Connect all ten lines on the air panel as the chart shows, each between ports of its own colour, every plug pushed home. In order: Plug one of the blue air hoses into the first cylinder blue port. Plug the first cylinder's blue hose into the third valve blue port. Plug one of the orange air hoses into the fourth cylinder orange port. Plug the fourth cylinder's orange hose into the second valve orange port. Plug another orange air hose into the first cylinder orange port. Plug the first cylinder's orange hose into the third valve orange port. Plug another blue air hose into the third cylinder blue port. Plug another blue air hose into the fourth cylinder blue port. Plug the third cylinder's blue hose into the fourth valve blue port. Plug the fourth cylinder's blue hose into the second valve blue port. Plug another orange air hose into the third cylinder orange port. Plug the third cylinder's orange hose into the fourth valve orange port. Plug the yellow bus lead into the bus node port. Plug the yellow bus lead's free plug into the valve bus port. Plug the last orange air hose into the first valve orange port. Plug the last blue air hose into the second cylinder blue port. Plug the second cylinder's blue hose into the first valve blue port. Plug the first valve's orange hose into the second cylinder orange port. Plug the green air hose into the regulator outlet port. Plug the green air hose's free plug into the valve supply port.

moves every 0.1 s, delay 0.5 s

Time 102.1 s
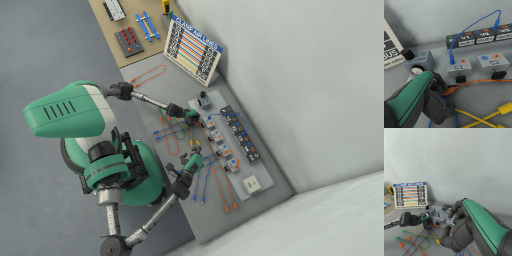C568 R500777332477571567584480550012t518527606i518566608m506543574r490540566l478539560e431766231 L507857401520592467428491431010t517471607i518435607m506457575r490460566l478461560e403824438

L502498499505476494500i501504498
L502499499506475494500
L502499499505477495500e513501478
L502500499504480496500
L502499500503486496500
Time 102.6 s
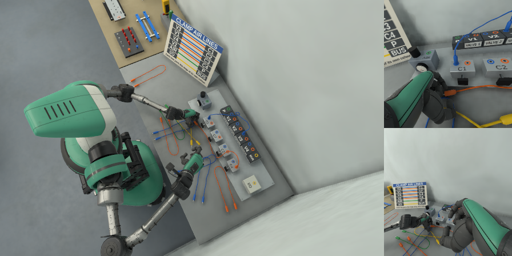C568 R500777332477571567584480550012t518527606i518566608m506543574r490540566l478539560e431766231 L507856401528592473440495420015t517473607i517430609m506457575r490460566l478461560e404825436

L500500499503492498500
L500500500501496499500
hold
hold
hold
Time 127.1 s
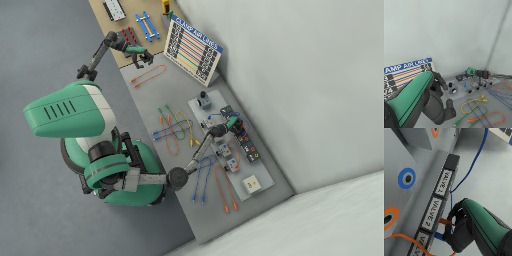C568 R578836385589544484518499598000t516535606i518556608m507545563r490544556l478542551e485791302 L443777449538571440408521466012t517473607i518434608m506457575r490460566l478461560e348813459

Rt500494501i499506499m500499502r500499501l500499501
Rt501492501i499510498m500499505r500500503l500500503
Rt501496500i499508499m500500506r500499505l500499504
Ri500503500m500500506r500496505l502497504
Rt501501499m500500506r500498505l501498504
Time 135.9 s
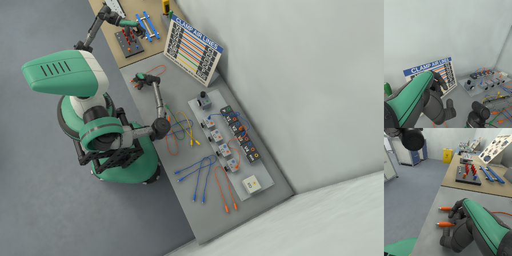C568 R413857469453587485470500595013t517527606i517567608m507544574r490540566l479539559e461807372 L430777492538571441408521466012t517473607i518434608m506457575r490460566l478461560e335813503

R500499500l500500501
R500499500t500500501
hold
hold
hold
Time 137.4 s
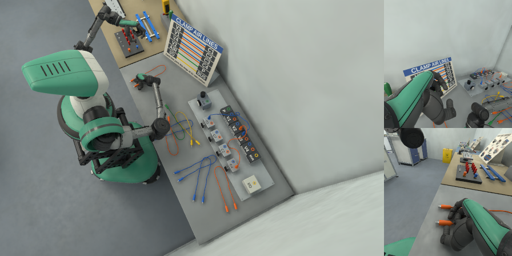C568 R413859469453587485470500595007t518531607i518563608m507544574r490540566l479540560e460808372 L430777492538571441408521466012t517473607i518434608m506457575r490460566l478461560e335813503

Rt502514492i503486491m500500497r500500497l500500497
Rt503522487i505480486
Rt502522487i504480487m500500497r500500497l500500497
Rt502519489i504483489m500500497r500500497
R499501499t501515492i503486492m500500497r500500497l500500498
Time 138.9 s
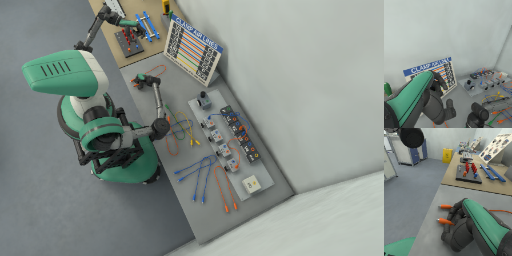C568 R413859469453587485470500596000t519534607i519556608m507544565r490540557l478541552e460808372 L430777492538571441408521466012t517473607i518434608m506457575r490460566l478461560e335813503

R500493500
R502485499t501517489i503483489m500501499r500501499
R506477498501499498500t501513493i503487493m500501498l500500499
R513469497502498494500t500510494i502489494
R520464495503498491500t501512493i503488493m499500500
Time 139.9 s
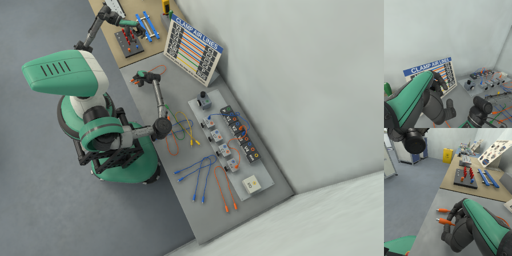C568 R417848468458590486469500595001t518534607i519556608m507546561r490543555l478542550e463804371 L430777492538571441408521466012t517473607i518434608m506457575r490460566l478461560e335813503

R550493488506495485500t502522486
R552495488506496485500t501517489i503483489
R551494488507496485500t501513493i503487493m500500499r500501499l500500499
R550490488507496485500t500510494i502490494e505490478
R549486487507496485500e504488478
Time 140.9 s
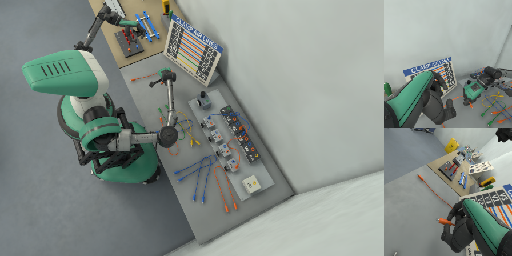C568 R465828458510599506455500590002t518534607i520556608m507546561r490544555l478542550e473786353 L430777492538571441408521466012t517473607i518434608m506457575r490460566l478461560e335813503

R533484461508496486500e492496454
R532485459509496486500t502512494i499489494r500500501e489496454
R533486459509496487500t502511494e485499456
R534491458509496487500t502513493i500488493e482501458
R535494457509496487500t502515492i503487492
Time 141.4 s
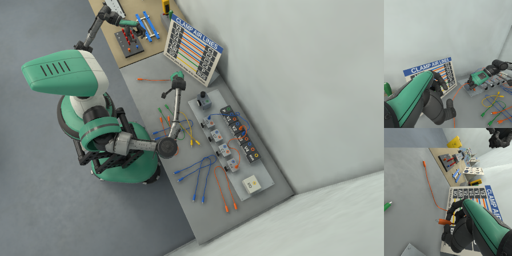C568 R488820447535591521449500586002t518534607i521556608m507546562r490543555l478542551e474783338 L430777492538571440408521466012t517473607i518434608m506457575r490460566l478461560e334813503

R535499457509496487500i502486491
R535501458510495487500t502511494i500490494r500500499
R534508459510495487500t501512494
R533515460510496487500t501513493i501488493
R531524464510496487500t502515492i498487492
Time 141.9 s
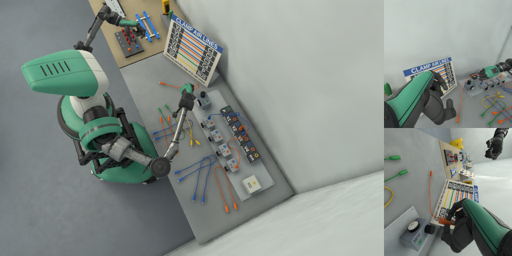C568 R507812425554575538443500582002t518534607i522556608m507546562r490543556l478542551e467782314 L430777492538571441408521466012t517473607i518434608m506457575r490460566l478461560e334813503

R527531470510496488500t503513493i498488493
R523536480508497490500t503514492i500487492
R519535490506498492500t502512494i502490494
R514530500e500527515
R510522504501500498500e501523515
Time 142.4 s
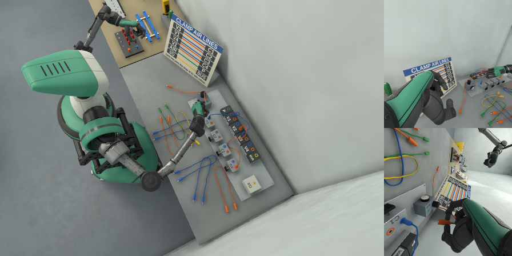C568 R525815404565553554437500577001t517534607i523555608m507546562r490543555l478542551e457786299 L430777492538571441408521466012t517473607i518434608m506457575r490460566l478461560e335813503

R506514505t501513493i502488493e501516511
R503508503
R501503502i502488492
Rt501511494i499489493
hold
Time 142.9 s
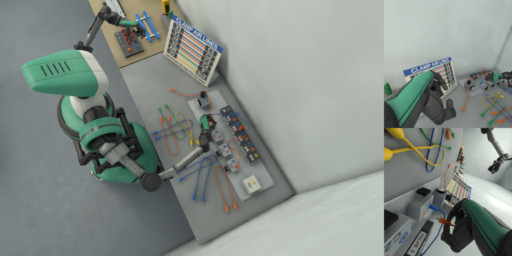C568 R535832398569538562433500574001t519534607i519555608m507546562r490543555l478542551e454798301 L430777492538571441408521466012t517473607i518434608m506457575r490460566l478461560e335813503

Ri502490494
hold
hold
R500501500501500500500
R499502499502500499500
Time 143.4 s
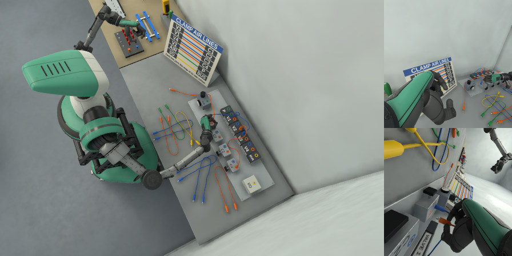C568 R537835399569538561433500575001t519534607i519555608m507546562r490543555l478542551e454803305 L430777492538571441408521466012t517473607i518434608m506457575r490460566l478461560e335813503

R498504499503500499500e495510502
R498505500503500498500e494512503
R499505500e494512503
R499504500502500499500e495510503
R499504500e496508503
R499504500e497507503
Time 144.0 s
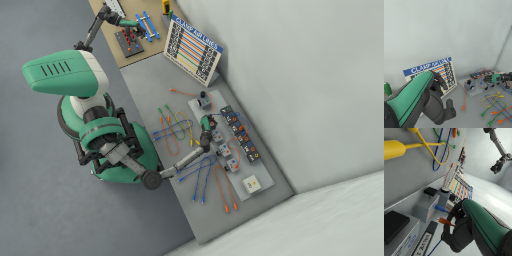C568 R536835399569536562434499575001t519534607i519555608m507546562r490543555l478542551e454803305 L430777492538571441408521466012t517473607i518434608m506457575r490460566l478461560e335813503

R500504500
R500504500
R500503500
R500504500
R500505500
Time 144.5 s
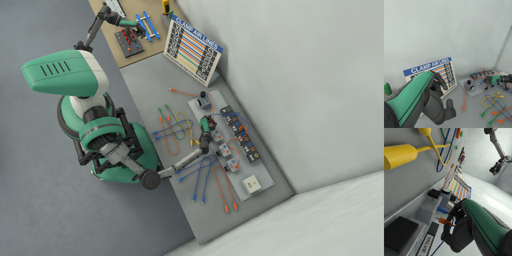C568 R536838399570533563433498574001t519534607i519555608m507546562r490543555l478542551e451809306 L430777492538571441408521466012t517473607i518434608m506457575r490460566l478461560e334813503

R499506500499500501500
R499506500t501512494i502489493
R500507500t502514493i503487492
R501508499t502516491i502485489
R501509498t503518490i501482487
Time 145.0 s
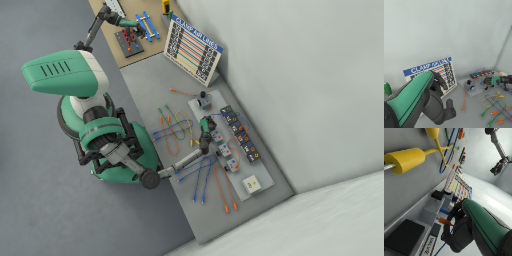C568 R536840399570533564433498574001t519534606i519555608m507546562r490543555l478542551e450811307 L430777492538571441408521466012t517473607i518434608m506457575r490460566l478461560e335813503

R500510500t504520488i504481486
R500511500t505522487i505480485
R500511500
R500511500
R500513500
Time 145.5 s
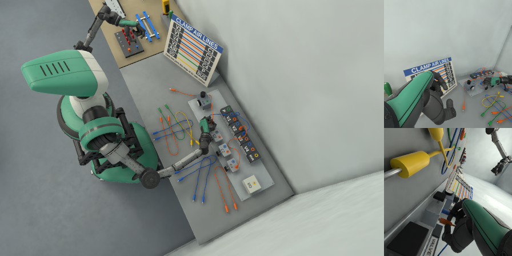C568 R536841399570534563433498575001t517535606i519556608m507546562r490543555l478542551e450811308 L429777492538571441408521466012t517473607i518434608m506457575r490460566l478461560e334813503

R501501500500500500500
Rt504521487
R501501501
hold
hold
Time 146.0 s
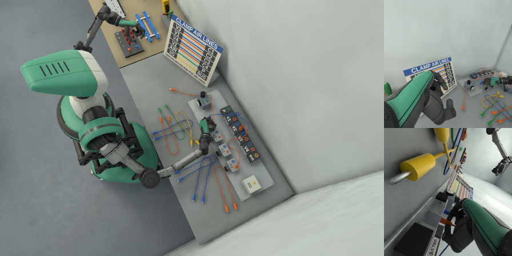C568 R536843399570533563433498575001t517535606i519556608m507546562r490543555l478542551e450812308 L429777492538571441408521466012t517473607i518434608m506457575r490460566l478461560e335813503

hold
R500502501500500501500i504481486
R499502501499500501500t501510495i502490495
Rt500499500i500499500
Ri500501500
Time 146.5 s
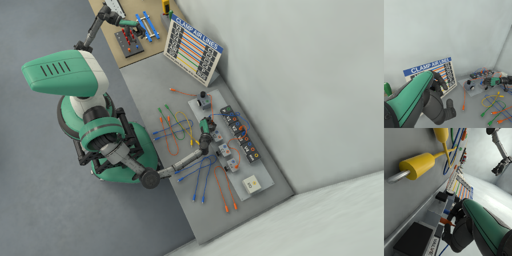C568 R536842399570533563433498575001t518535606i519556608m507546562r490543555l478542551e450812308 L430777492538571441408521466012t517473607i518434608m506457575r490460566l478461560e335813503

Rt500498500i499502500
Rt501498500i500502499
R500501501t501497500i500503499
Rt500492500i499509499m500499505r500499502l500500502
Rt499492500i498510500m500498507r500498506l501498505
Rt499497500i498509500m500498507r500499504l501497506
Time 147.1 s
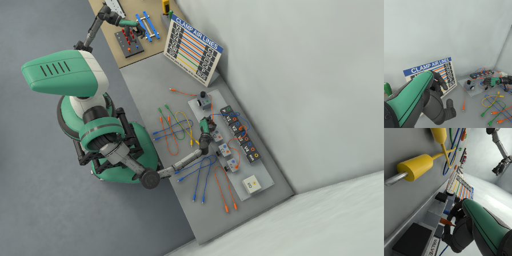C568 R536843399570534563434499575003t517534606i518557608m507546562r490543555l478542551e450812308 L430777492538571441408521466012t517473607i518434608m506457575r490460566l478461560e335813503

Rt500502500i500502500m499500506r500499506l501499503
R500498500m499500505r500499505l500500502
R499496499i500498501r500499505l500500502
R498491498r500500502
R495486496r500500501
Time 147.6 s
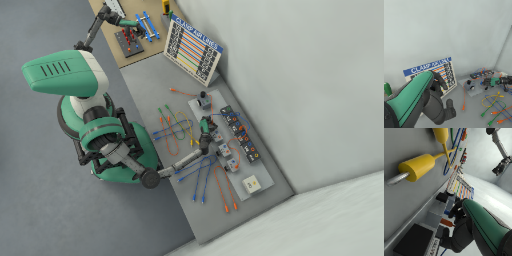C568 R536843399570534563433498575016t517525606i517567607m507544568r490541559l478541554e450812308 L430777492538571441408521466012t517473607i518434608m506457575r490460566l478461560e335813503

R491481491l501500501
R486476487
R482471489498501503500e493474473
R478467495495503506500l500499501e496464473
R476465505492505510500
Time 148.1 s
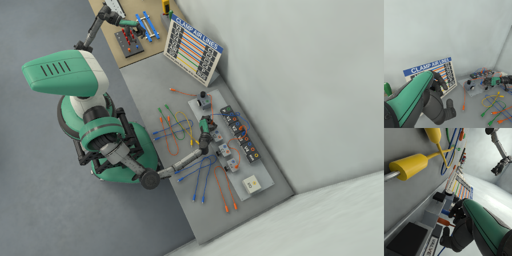C568 R535840398570534563433498575013t518528606i517567608m506543574r490540565l478540558e450811307 L430777492538571441408521466012t517473607i518434608m506457575r490460566l478461560e335813503

R475463517489507515500
R475467527487509518500
R475473533485510520500
R474483537485511523500
R472492541486513524500
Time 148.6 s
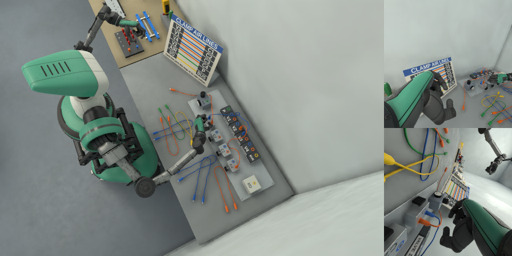C568 R526826394570541559436499577013t517528606i517567608m506543574r490540566l479539559e447800295 L430777492538571441408521466012t517473607i518434608m506457575r490460566l478461560e335813503

R470500543487513524500
R469505545488512524500
R469508545489512525500
R469509544491512526500
R470511543492512526500e513502549
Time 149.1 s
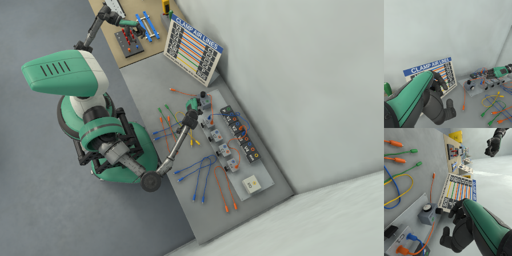C568 R512815409557575533451499587013t517528606i517567608m506543574r490540566l478539560e456790300 L430777492538571441408521466012t517473607i518434608m506457575r490460566l478461560e334813503

R471515542493512526500
R473521539494512526500
R474528536495512527500
R477533533496512526500
R479537531498511526500
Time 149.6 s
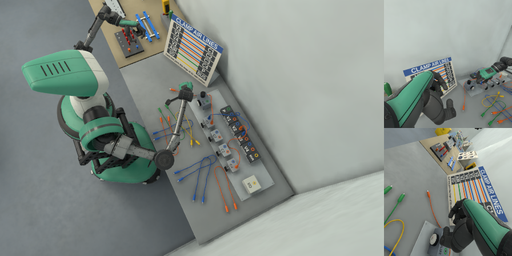C568 R495819431521597507471499596013t517528606i517567608m506543574r490540566l478539560e469793327 L430777492538571441408521466012t517473607i518434608m506457575r490460566l478461560e335813503

R482539526499510523500
R485540520500509518500
R490536513500507513500
R494530507501504507500
R498523503501502503500
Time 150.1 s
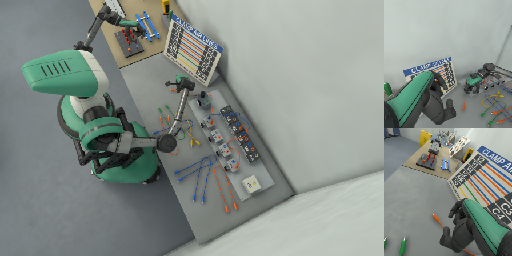C568 R480833451474596497493501600013t517528606i517567608m506543574r490540566l478539560e470799349 L430777492538571441408521466012t517473607i518434608m506457575r490460566l478461560e334813503

R499515501
R500508500
hold
hold
hold
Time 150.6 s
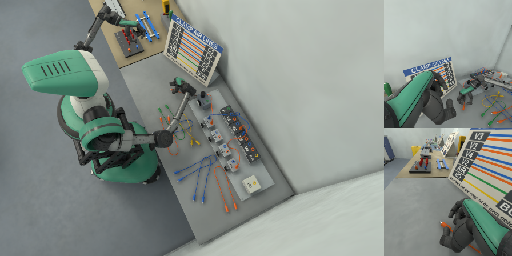C568 R473851459449586501504501600013t517528606i517567608m506543574r490540566l478539560e464809358 L430777492538571441408521466012t517473607i518434608m506457575r490460566l478461560e335813503

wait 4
R501500499
R502501500500500499500
R502501501
R502501502500500499500
R502502502e502497501
R501504501e501498501
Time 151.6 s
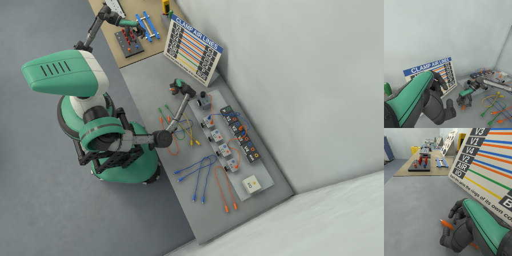C568 R473854459449586502505501600013t517528606i517567608m506543574r490540566l478539560e462811359 L430777492538571441408521466012t517473607i518434608m506457575r490460566l478461560e335813503

R500505500
R499505500
R499506500
R500506500
R500505500
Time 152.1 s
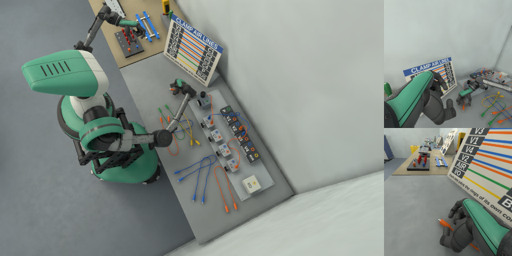C568 R474855459450587502505501600013t517528606i517567608m506543574r490540566l478539560e463810359 L430777492538571441408521466012t517473607i518434608m506457575r490460566l478461560e335813503

R500505500
R500505499
R500506499
R500499499
R500499499
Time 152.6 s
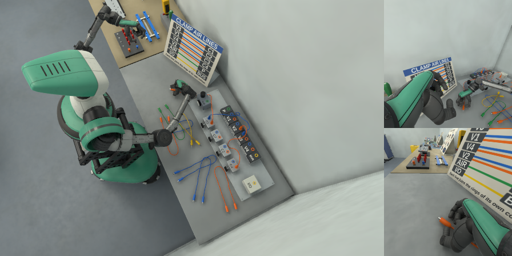C568 R474858459450587502505501600013t517528606i517567608m506543574r490540566l478539560e462811360 L430777492538571441408521466012t517473607i518434608m506457575r490460566l478461560e335813503

hold
hold
hold
hold
Rt500505500i501495500
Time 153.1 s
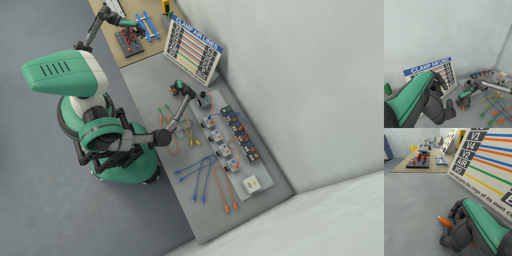C568 R474859460450587502505500600012t518528606i517567608m506543574r490540566l478539560e462811360 L430777492538571441408521466012t517473607i518434608m506457575r490460566l478461560e334813503

hold
Ri501495500
Ri500495500
Rt500501500i500495500
Rt500501500i500495500
Rt500499500i500499499
R500501499t501507496i502493495m500500499r500500499l500501499
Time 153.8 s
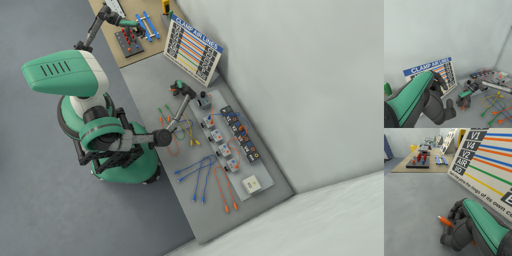C568 R474859459450587502505501600007t518531606i518563608m506543574r490540566l478539560e462811360 L430777492538571441408521466012t517473607i518434608m506457575r490460566l478461560e335813503

Rt502516491i503486490m500500497r500500497l501500497
Rt502517490i503484490l501501497
R500500500t502511495i502489494m501500497r500500497
R500501500t502506497i501493496m501500497r500500497l501501498
Rm500500497l500500498
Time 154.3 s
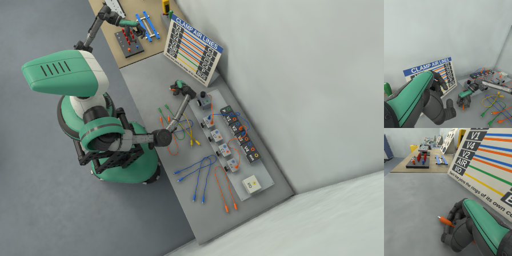C568 R474859459450587502505501600004t517532607i518559608m506543574r490540566l478539560e462811360 L430777492538571441408521466012t517473607i518434608m506457575r490460566l478461560e335813503

R500502500t502508496i496492495m500500497r500500497l500500498
Rt502506497i499492496m500500497l500500498
Rt502508496i501490495m500500497r500501497l500501498
Rt502510495i502489494m500500497l500501498
R500501499500500500500t502512493i502487492m500501498l500501498
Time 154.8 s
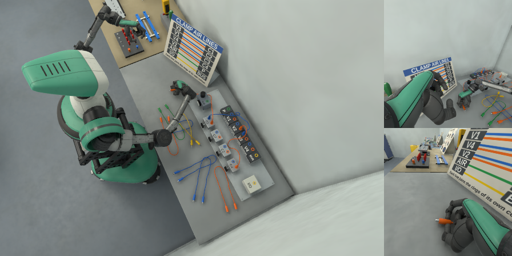C568 R474859459450587502505500600000t517535605i524557607m507543570r490540562l479540556e462811360 L430777492538571441408521466012t517473607i518434608m506457575r490460566l478461560e335813503

Rt501515492i500484490m500501498r499501499
Rt502517491i500483488l500501499
Rt503517490i504482488m500501499r500501499
R501499500t503520489i504480487r500501499
R502497499
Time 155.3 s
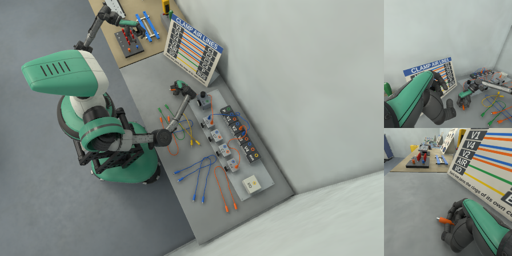C568 R474859459450587502505500600000t519535605i522557607m506544565r490541558l479541553e462811360 L430777492538571441408521466012t517473607i518434608m506457575r490460566l478461560e335813503

R503491498500500499500t503518490i504482489r500501499
R505483498500500498500t502514492i503485491m500500499l500500499
R507473498500499494500t502510495i502489494r500501498
R509464498501497488500t502509496i502490495r499501499
R510457497501496481500t502510495i502489494
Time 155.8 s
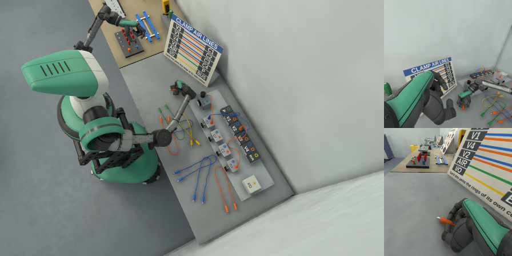C568 R474859459450587502505500600001t518535605i519557607m506545563r490542556l478542551e462811360 L430777492538571441408521466012t517473607i518434608m506457575r490460566l478461560e335813503

R511452497501495475500t502512493i503487492m500500501r500500501
R511450498501494472500t502515492i503486491e515470489
R511450498501494471500t502517491i504484489
R511451496501494471500t502519489i504482487
R513452493501495471500t503520488i505480486l501500501
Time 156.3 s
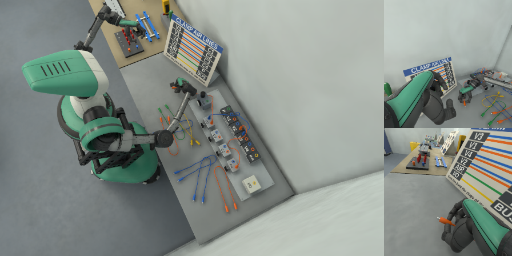C568 R478849458459591502503499600001t518535606i518557608m506545562r490543555l478542550e465807357 L430777492538571441408521466012t517473607i518434608m506457575r490460566l478461560e335813503

R516454490502495473500
R519456487504495475500
R521458484504495476500
R523458482504495477500t503517491i504484489r500500499
R523459482505496477500t502514493i503486491l500500499
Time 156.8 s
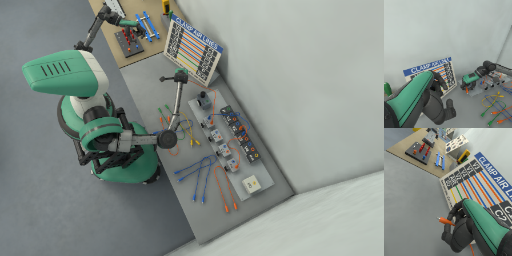C568 R486824457507600502492499600001t518535606i518557608m506545563r490543556l478542550e472793352 L430777492538571440408521466012t517473607i518434608m506457575r490460566l478461560e335813503

R523460482505496477500t502511494i503488493m500500499e500486475
R523460482505495477500t501509495i502491494
R524460482504495477500
R523462483504496478500t501509496m500500501l500500501
R520466485504497480500
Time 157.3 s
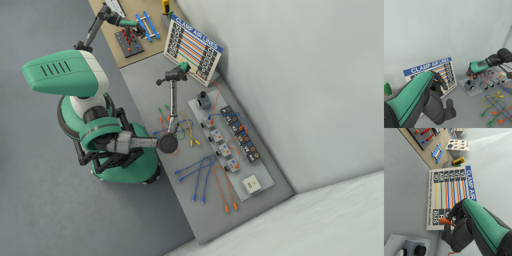C568 R497800450550586510483498599001t518535606i518556608m506545563r490543556l478542551e474784343 L430777492538571441408521466012t517473607i518434608m506457575r490460566l478461560e335813503

R516474488503497485500
R511482492502498490500
R506491496501499494500
hold
R500499500
